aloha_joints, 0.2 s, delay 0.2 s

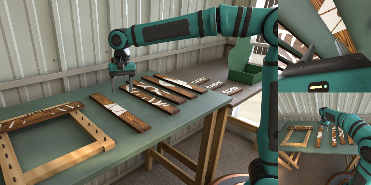R joints -28 5 97 0 77 53, 633 304 926, 0 1 -100, 42 91 1, 68. Camera -56 783 1277, 70 -59 -40, -64 -77 1
[-0.485, 0.090, 1.701, 0.008, 1.343, 0.916, 0.61]

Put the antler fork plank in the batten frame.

[-0.347, -0.006, 1.829, 0.005, 1.319, 0.426, 0.61]
